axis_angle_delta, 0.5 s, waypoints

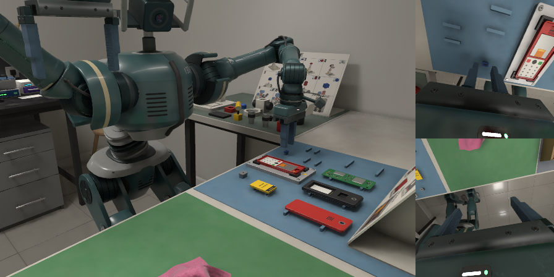R 311 -356 1140, 0 0 -100, 0 -100 0, 110. L 364 252 864, 0 -1 -100, -4 -100 1, 28. Base. Camera 796 -591 1195, -63 70 -33, 74 67 0

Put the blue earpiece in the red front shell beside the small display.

right position: 0.0 0.0 0.0
left position: 0.1 -0.2 -2.0; rotation: 0.08 0.01 1.00 1.3
base: 0.0 0.0 0.0
